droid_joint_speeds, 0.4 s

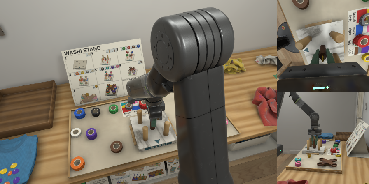R joints -9 35 97 0 48 105, 503 8 88, 0 0 -100, 99 -10 0, 22. Torso joints 428. Base. Camera 19 176 741, 72 -16 -68, -25 -97 -3

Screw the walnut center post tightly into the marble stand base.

[0.00, 0.00, 0.00, 0.00, 0.00, 1.22, 0.88, 0.000, 0.000, 0.000, 0.000]
